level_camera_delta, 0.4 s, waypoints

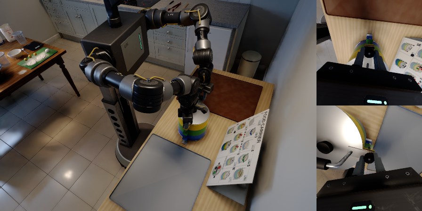R 93 810 579, 0 100 0, -2 0 -100, 27. L 206 811 772, 0 100 0, 78 0 -62, 27. Base. Camera 1013, -5 75 66, 100 7 0

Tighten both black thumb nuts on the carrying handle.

R500500500500590500473 L501500500500601500473 B500500500
